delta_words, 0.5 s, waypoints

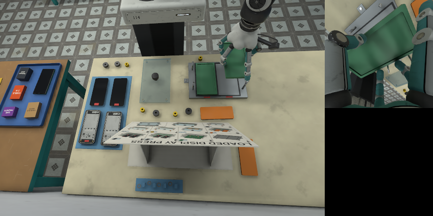R 228 570 450, -2 100 0, -100 -2 3, 79, tips 0 -50 147, 100 -33 140, 25 39 146, -24 39 146, -100 -32 140. Base. Camera 739, -9 92 39, 100 10 0

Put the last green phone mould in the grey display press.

R right 1 down 99 away 1 tipright 1 close 15t500515496i500500500m496489498r504489497l500500501 B500500500
